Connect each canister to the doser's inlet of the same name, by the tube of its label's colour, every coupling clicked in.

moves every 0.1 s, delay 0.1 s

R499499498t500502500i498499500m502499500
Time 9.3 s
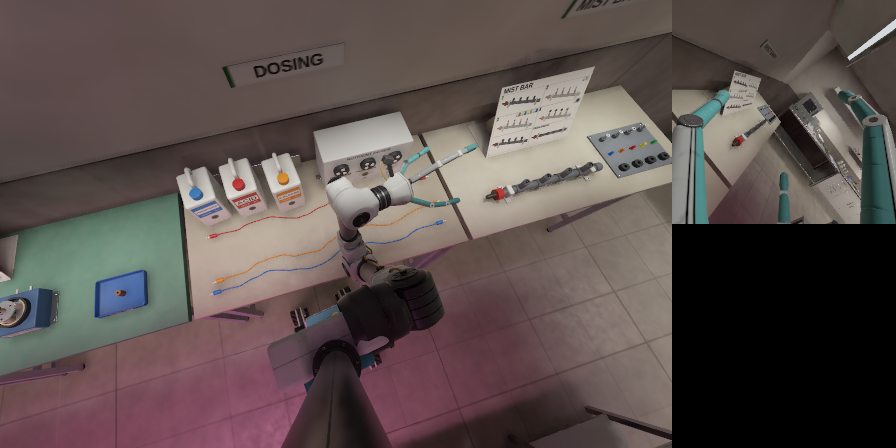C569 R575654350589507546545464418175t500404700i583548700m417548700e519737303

Rt500508500i492496501m508496501
Rt500526505i476486506m524486506
Rt500532506i472484506m528484506
Rt500532504i472484504m528484504
Rt500532501i472484501m528484501
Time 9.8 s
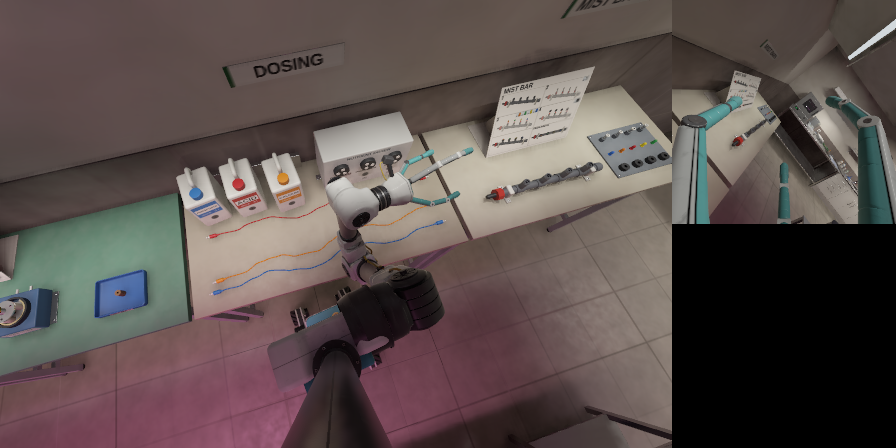C569 R575654350589507546545464418131t500428704i562536705m438536705e519737303

Rt500532499i472484499m528484499
Rt500532496i475486497m528484497
Rt500524495i482490496m527484495
Rt500514495i488493495m526485492
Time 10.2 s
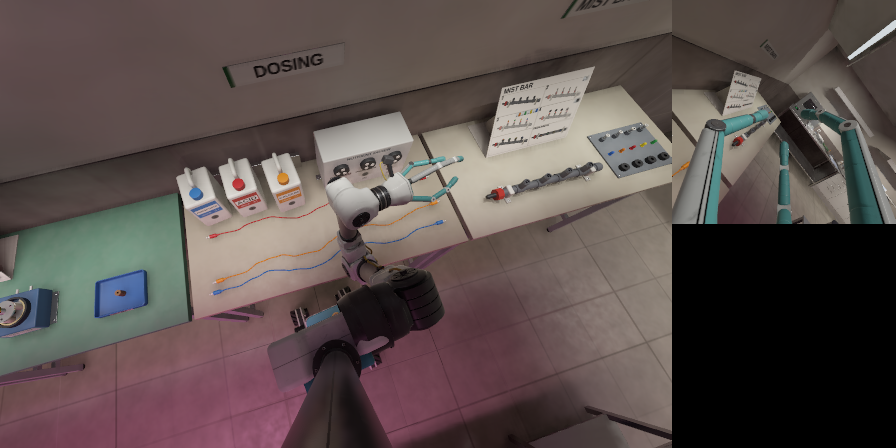C569 R575654350589507546545463419049t500470704i527516705m473516705e519737303

Rt500506498m523486491
Rm517490491
Rm512493491
Rm508496492
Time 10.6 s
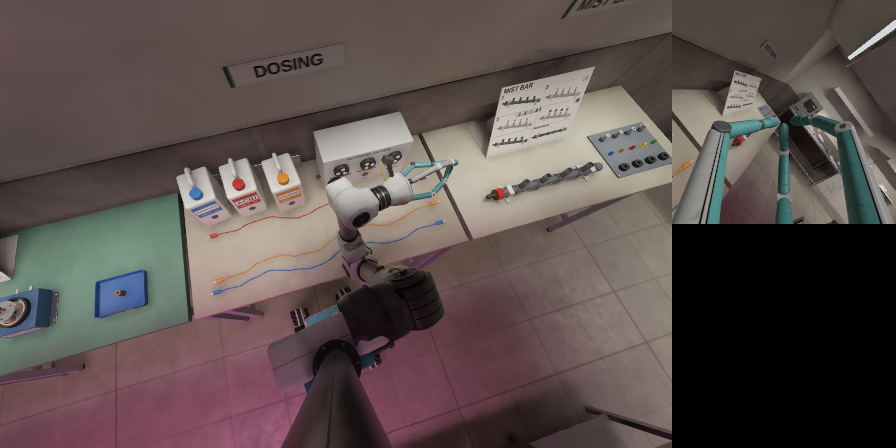C569 R575654350589507546545463419012t500484700i516509700m503498694e519737303

Rm505497494
hold
hold
R499498498
R499497497
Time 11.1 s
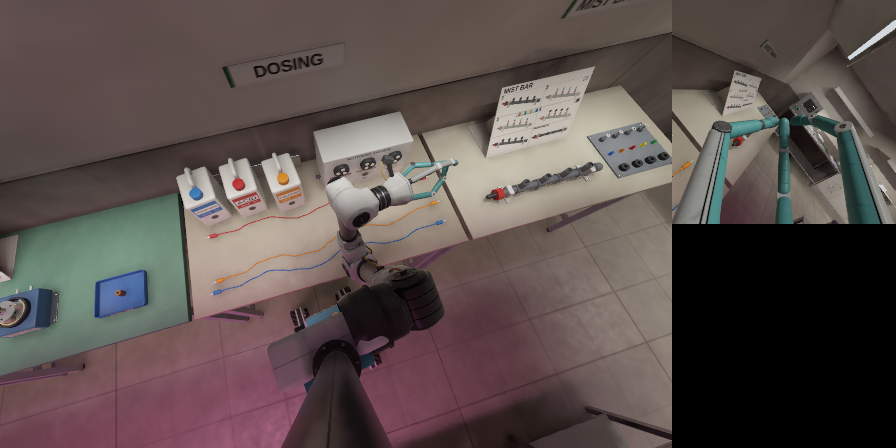C569 R575654350589507546545463419018t500485700i516509700m511493686e519737303

hold
R499498497
hold
hold
B499503500
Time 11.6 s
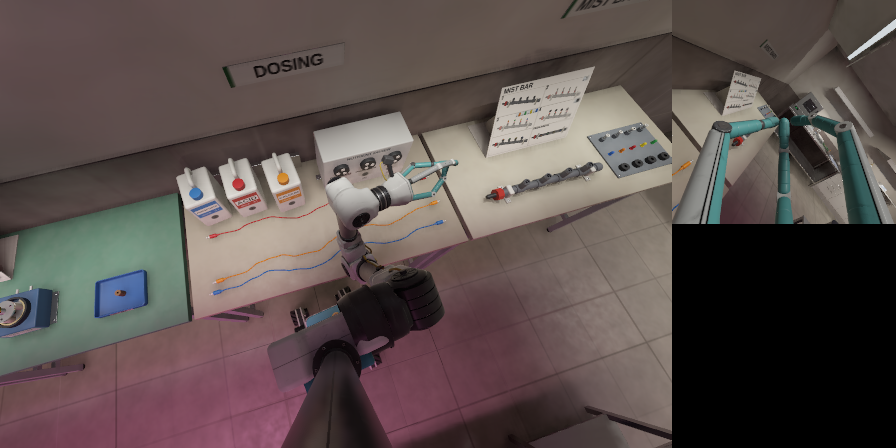C569 R575654350589507546545464419018t500485700i516509700m511493686e519736304

B495514500
B489529500
B485542500
B484546500
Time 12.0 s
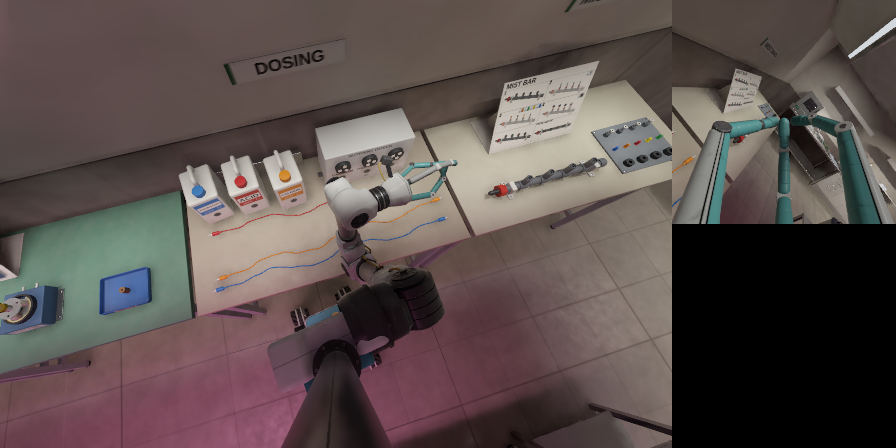C569 R572655348589508546545463419018t500485700i516509700m511493686e515736303

B485541500
B489528501
hold
hold
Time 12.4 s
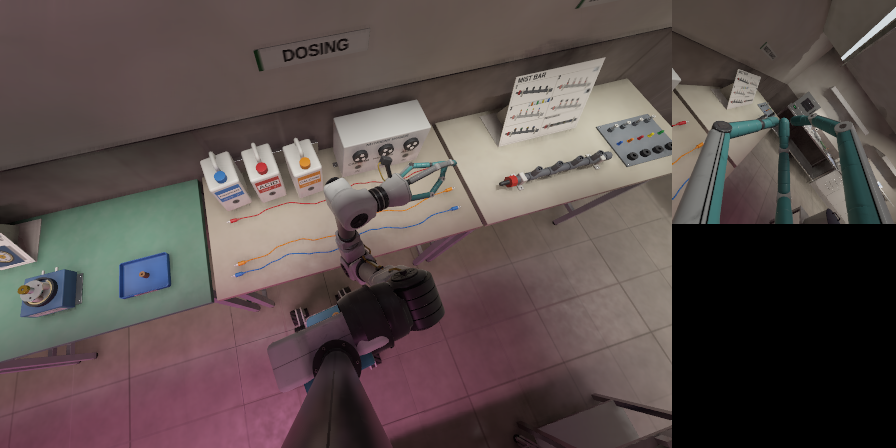C568 R576653350589506546545464418018t500485700i516509700m511493686e523736307

hold
hold
hold
hold
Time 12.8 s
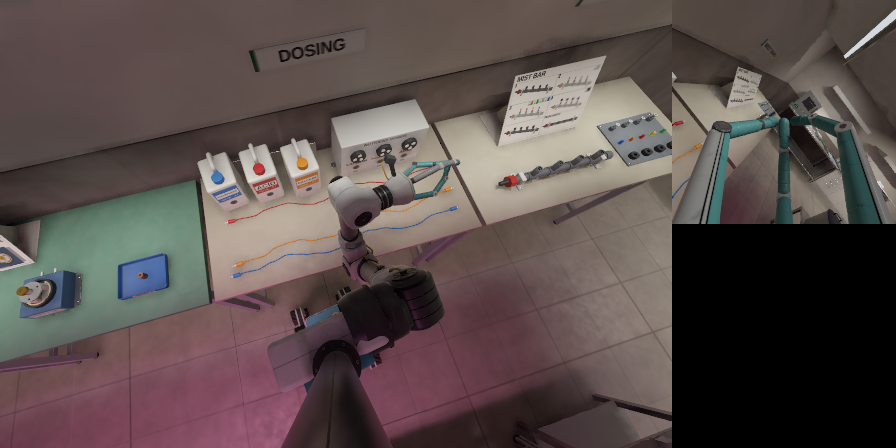C569 R576654350589507546545463418018t500485700i516509700m511493686e519737304

hold
hold
hold
hold
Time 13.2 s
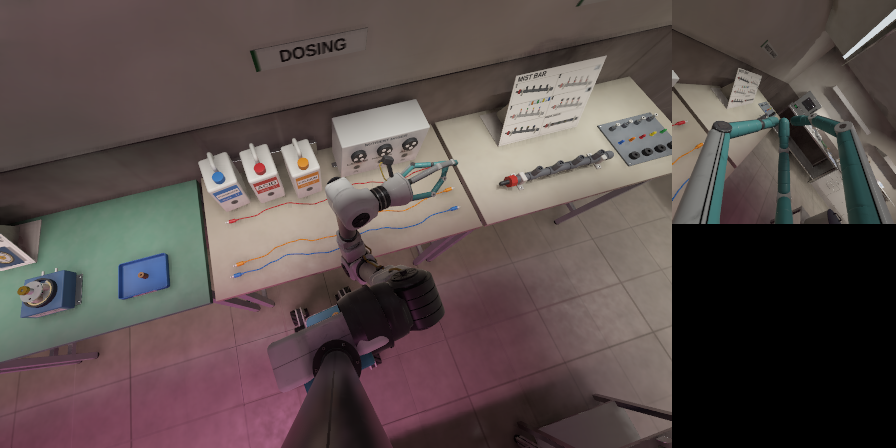C569 R575654350589507546545464419018t500485700i516509700m511493686e519736304

B500500500
R499499499
R497498499500499500500
R494497500500498499500
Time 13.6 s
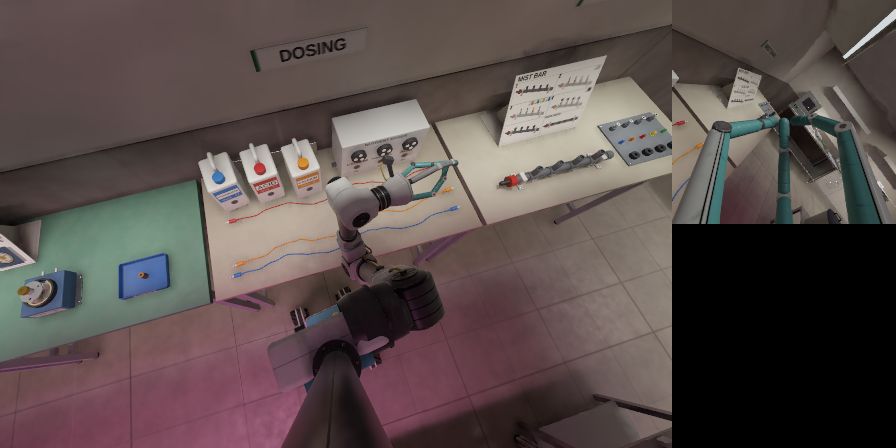C569 R575654350589507546545463419018t500485700i516509700m511493686e519736304

R490496502499497498500
R486495504499496498500e501499502
R482494506498494497500e501498504
R478492507498493496500e501498505
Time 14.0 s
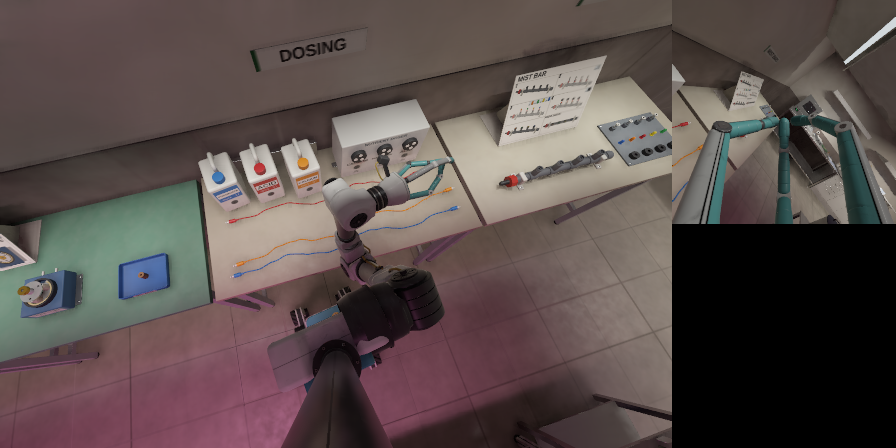C569 R572653351587506549547462421018t500485700i516509700m511493686e518736304

R473491508497491495500e499498504
R468489509497490494500e498498504
R463489509497489493500e497497504
R459488509497487492500e497498504
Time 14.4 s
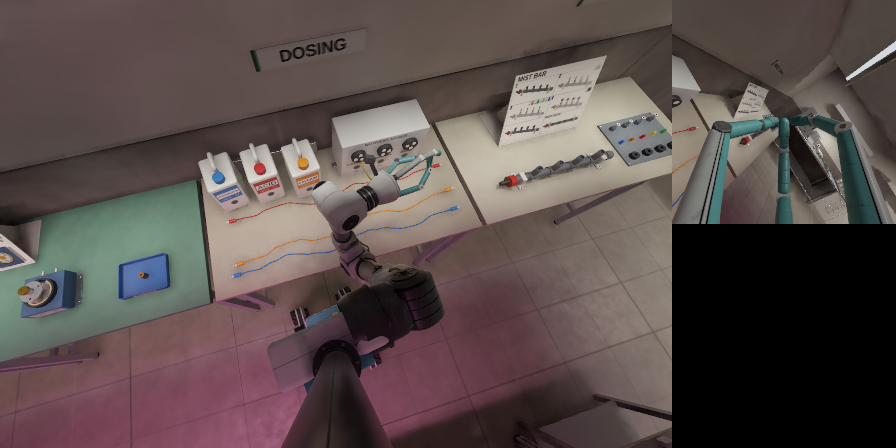C569 R563650355582503557552456427018t500485700i516509700m511493686e518735305

R454488508496486490500e497497504
R449487506496485489500e497497505
R445486504496485487500e497496505
R441486501496484486500e497496505
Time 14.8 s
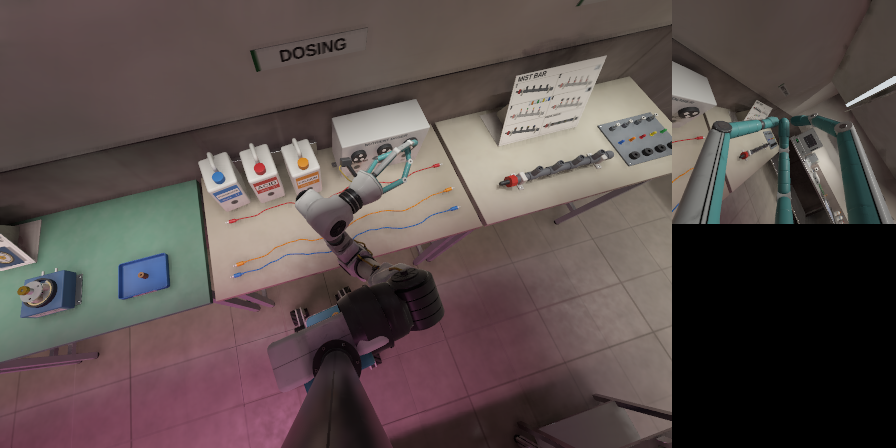C569 R547646359572497569558447438018t500485700i516509700m511493686e516734306

R437487498496483484500e497496505
R432489494497482483500e497496505
R429490490497482481500e497496506
R426492485498482479500e497496506
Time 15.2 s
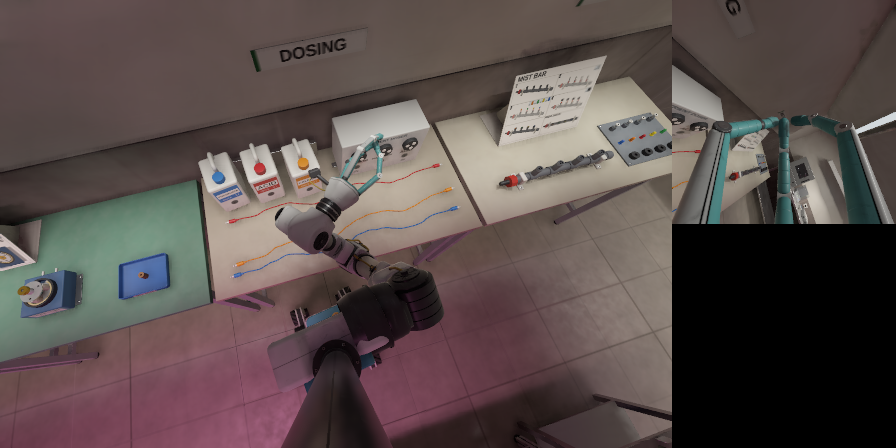C569 R525642360556489582557434451018t500485700i516509700m511493686e515733308

R425495479498482477500e497496506
R423498473499481475500e498496506
R420500469501480474500e499495508
R408500471505474472500e506494514
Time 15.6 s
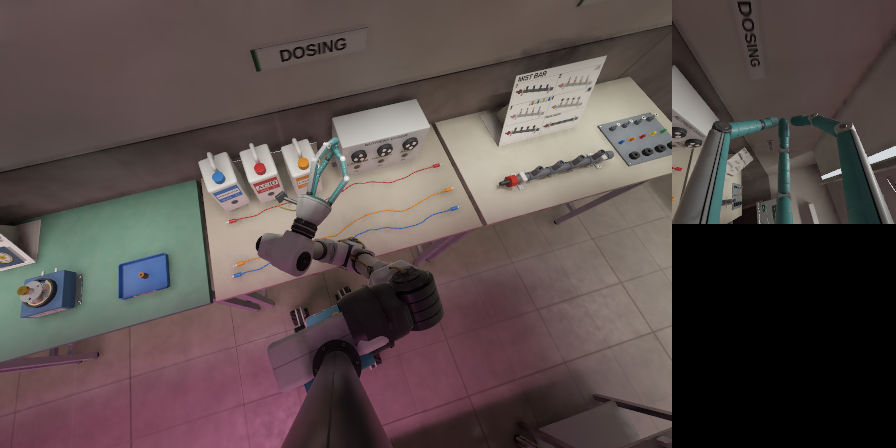C569 R499639354534478592547419464018t500485700i516509700m511493686e513731310

R393499481510465474500e517491523
R385501492511456479500e529489530
R385509500507451486500e538487535
R391521501501449491500e543485536
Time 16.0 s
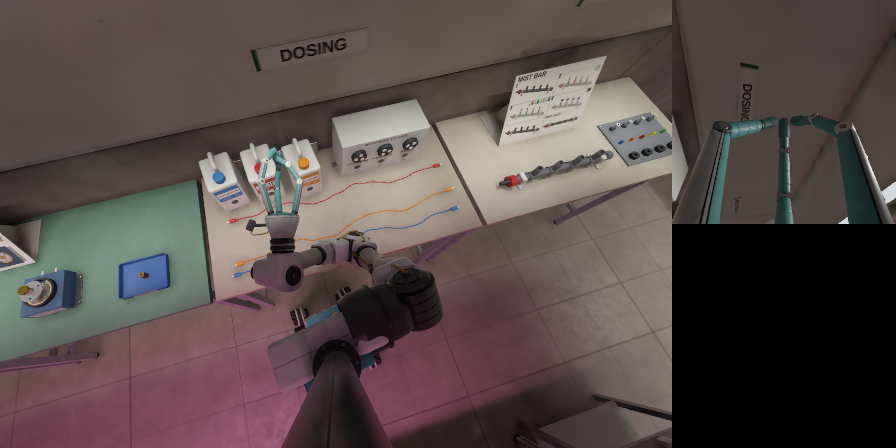C569 R461639349489465593536411471018t500485700i516509700m511493686e517729316

R398534497493448493500e546482535
R407548491486448494500e549480534
R419560485478450494500e550477533
R433571480471452494500e551474531
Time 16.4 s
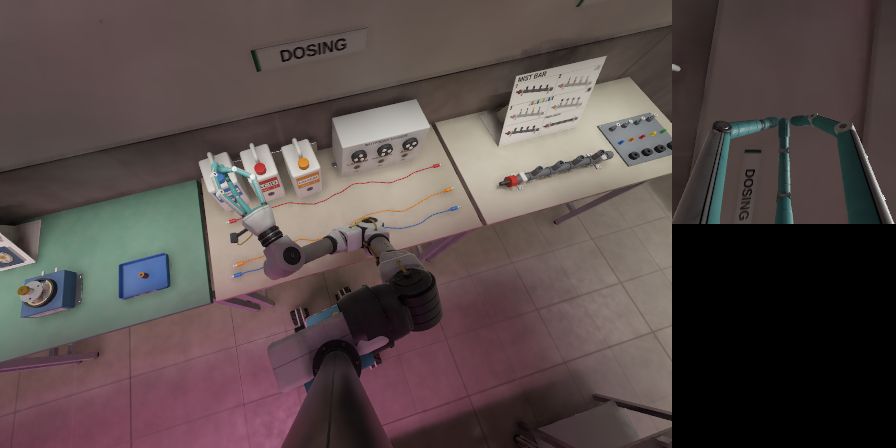C569 R424651346438474574537407499018t500485700i516509700m511493686e529724327

R447576476464456493500e551472530
R463578473459459492500e553468529
R480568471462462490500e555460530
R496541472483464489500e556449532
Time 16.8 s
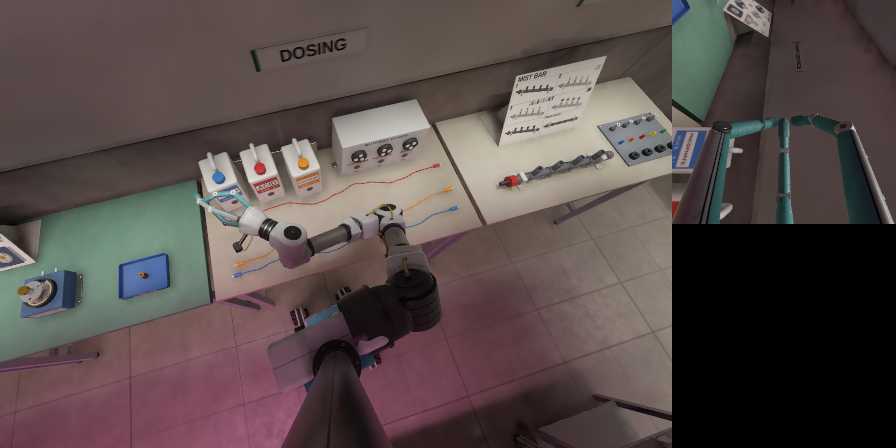C569 R405679337409503540519415549018t500485700i516509700m511493686e544716336

R509503475515467492500e552442532
R515473477543470497500e543440529
R518458477560474502500e536443524
R519455476566477506500e531447519
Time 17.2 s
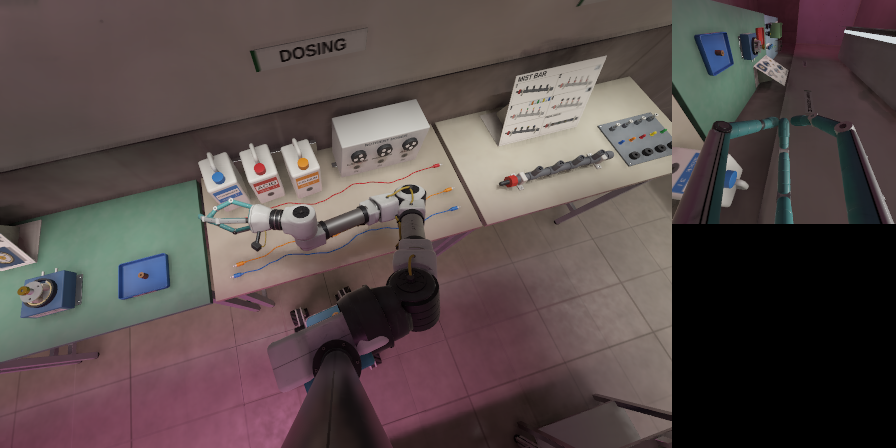C569 R406682326401508507495407536018t500485700i516509700m511493686e560700345

R521459475567480508500e529451514
R523464473567481509500e528454510
R524467471567482511500e527458506
R524468469567482514500
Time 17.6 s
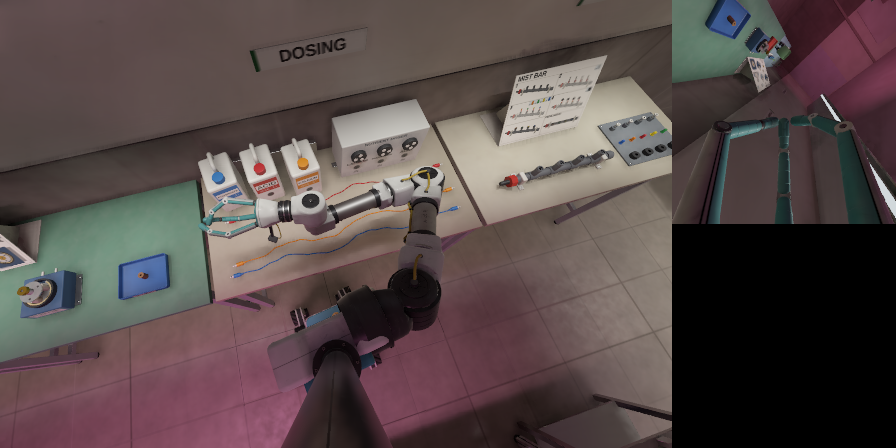C569 R413668317401502488503408461018t500485700i516509700m511493686e568684351

R522469465568481518500
R519468459570479522500
R514470453573477527500
R510475450575477531500
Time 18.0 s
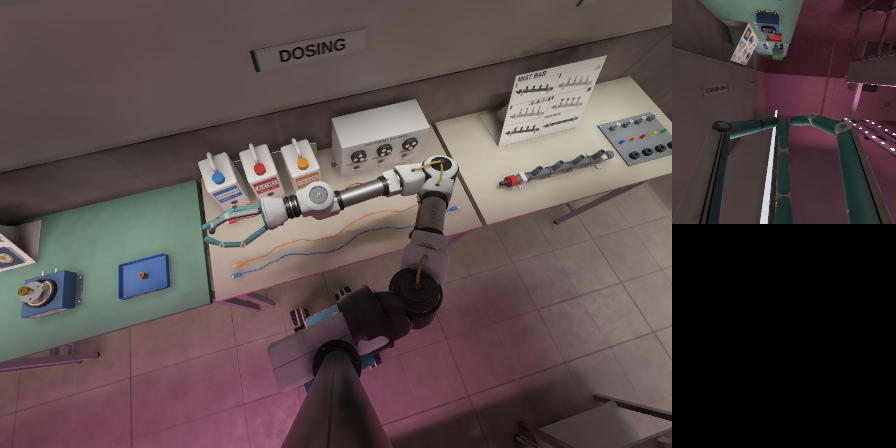C569 R421657304406499467532466412018t500485700i516509700m511493686e574672352

R505484455574478533500
R502494465572480533500
R498503478568483531500e470518502
R493510490565486528500e472520502
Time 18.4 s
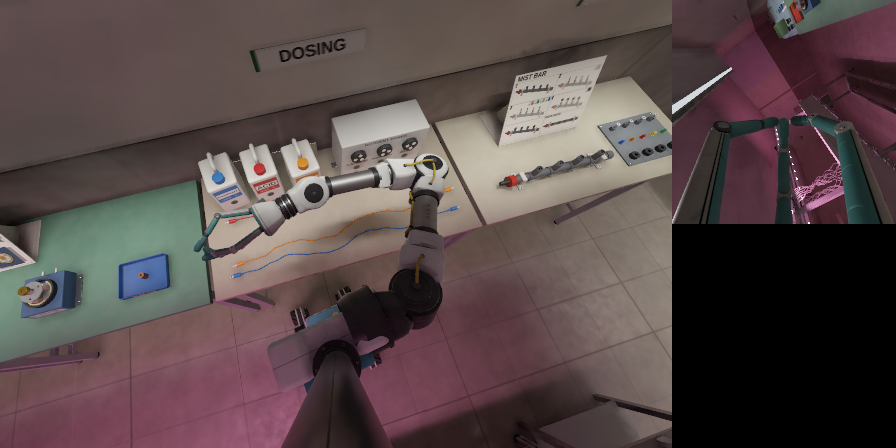C569 R424653289417505445548554431018t500485700i516509700m511493686e566673354

R489514501561489524500e472520501
R486517512558492521500e474517500
R485520520555493517500e477513500
R486524525553494513500e479508500
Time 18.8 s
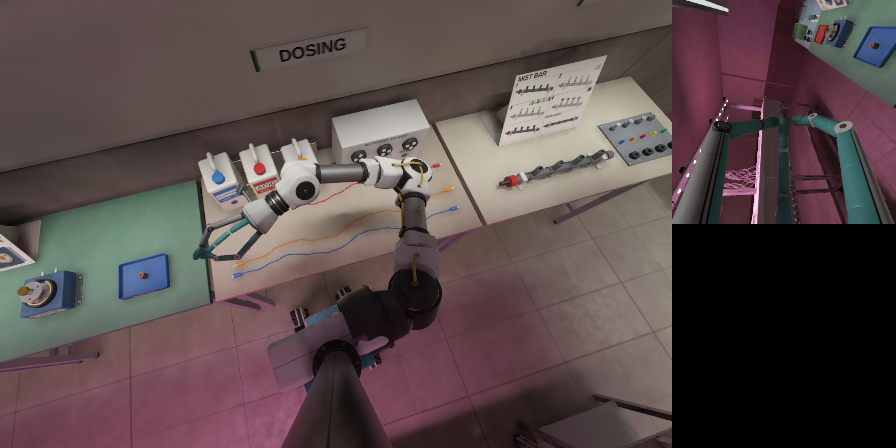C569 R421659290420522444531595492018t500485700i516509700m511493686e556679355

R488527528551494508500e481503501
R493531527549493503500e486494503
R499534525545492498500e490486505
R505535523542491494500e494479507
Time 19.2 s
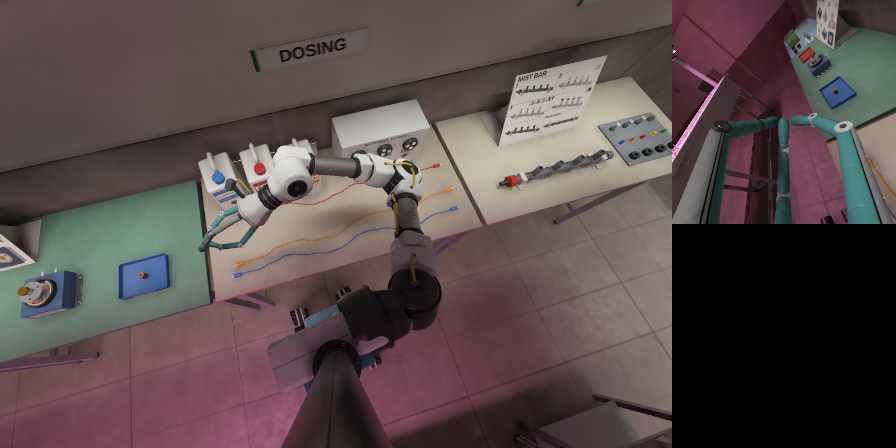C569 R418670300421543456521586548018t500485700i516509700m511493686e549681355

R510534521537491491500e496476507
R513530520533492490500e498475506
R514526519529493489500
R515522518525493490500
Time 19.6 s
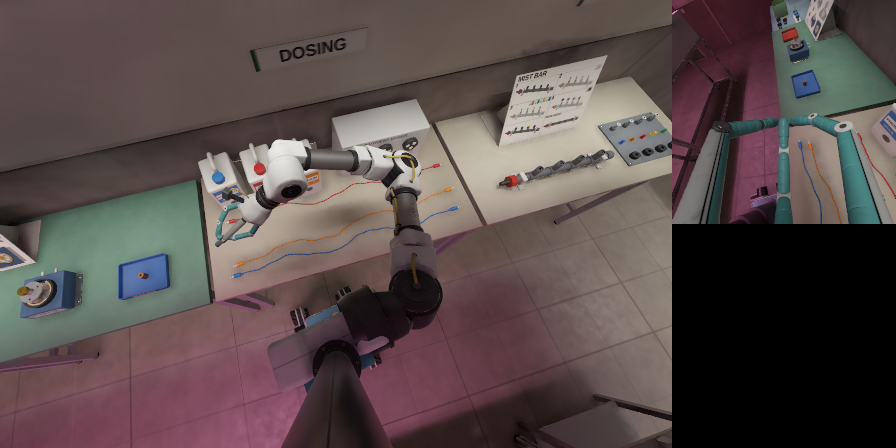C569 R422683309430565472520557580018t500485700i516509700m511493686e547674358

R513518516521494491500
R512514514517495492500
R509510511514496493500
R507507509510498495500
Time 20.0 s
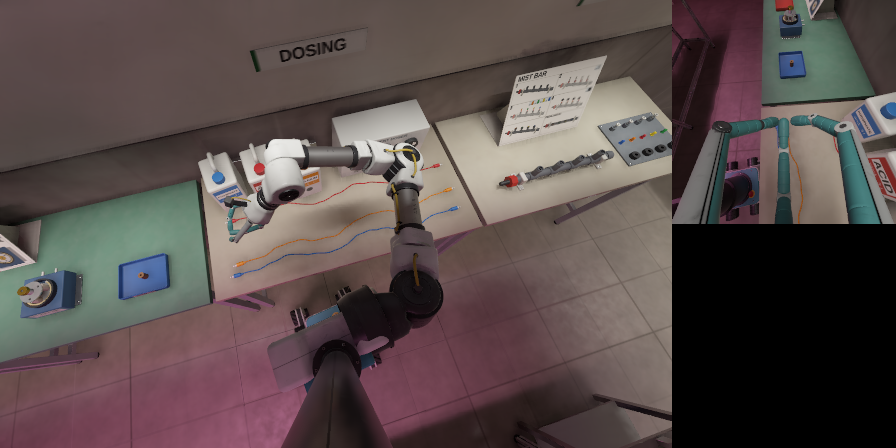C569 R427690315438577484519534592018t500485700i516509700m511493686e547667359

R504504505506499496500
R502501502503499498500
hold
hold
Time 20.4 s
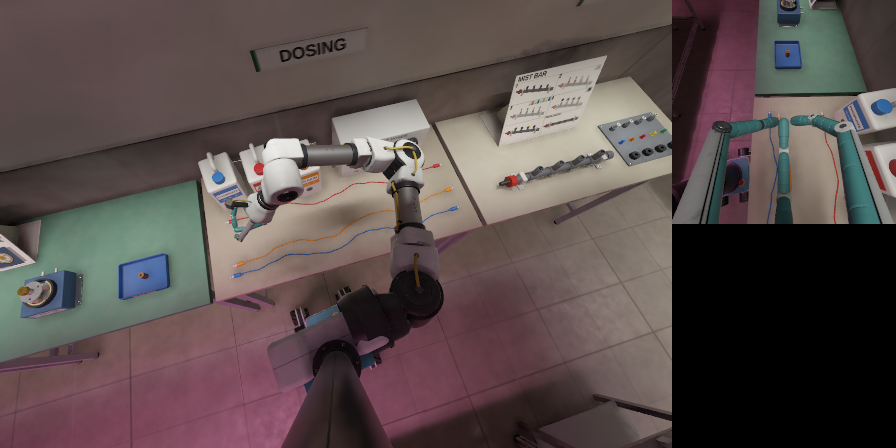C569 R429691318441580489518527595018t500485700i516509700m511493686e547664359

hold
R498510498
R497523499500499499500
R496540499500498499500
R495551500500497499500
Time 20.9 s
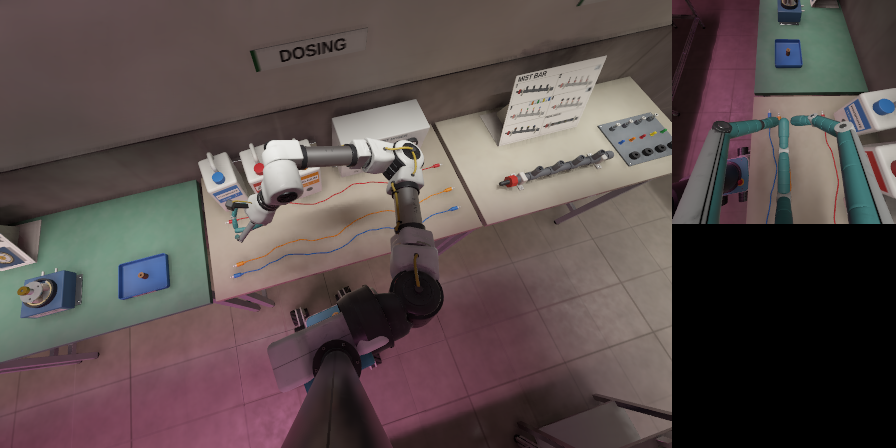C569 R429694318442580489518526595018t500485700i516509700m511493686e547666359

R494558499499497499500
R494561499499496499500
R494562499499496499500
R494562500500497499500
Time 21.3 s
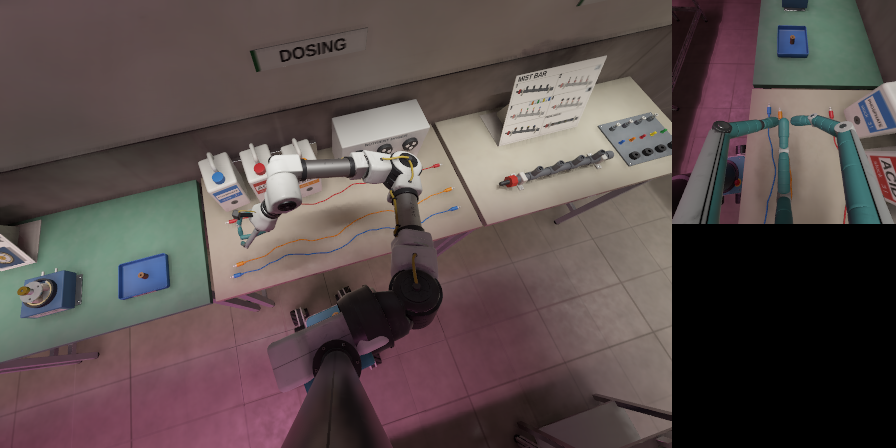C569 R427712318443581486515527595018t500485700i516509700m511493686e548676357

R495562499500497498500
R494562499500497498500
R492561498500496498500
R489559497
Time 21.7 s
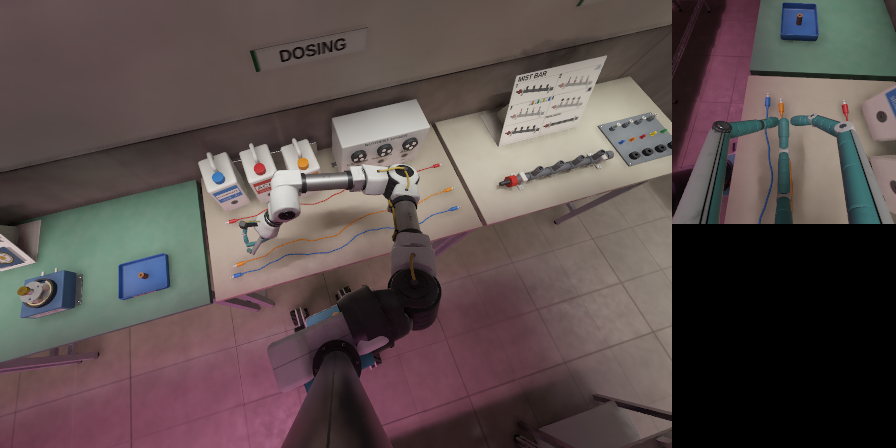C569 R425733318446582483511527595018t500485700i516509700m511493686e549687353

R488550496500497499500
R488539495
R491523496
hold
